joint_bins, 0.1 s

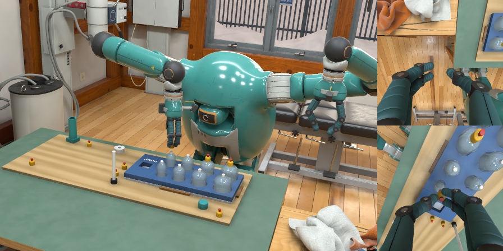R joints 140 56 -90 114 109 -78 47, 436 -45 119, 4 3 -100, 79 61 5, 6, tips 0 -12 145, 12 11 146, -12 11 146. L joints 140 115 -78 113 -65 113 -57, 372 419 243, 1 0 -100, 0 -100 0, 24, tips 0 21 146, 12 -20 147, -12 -20 147. Torso joints 338. Base. Camera 1638 483 690, -87 -34 -36, -39 92 6

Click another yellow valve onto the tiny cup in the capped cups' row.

126 129 128 129 126 130 128 0 128 128 128 128 128 128 128 128 128 128 128 128 128 128 128 128 50 128 128 128 128 128 128 128 128 128 128 128 128 128
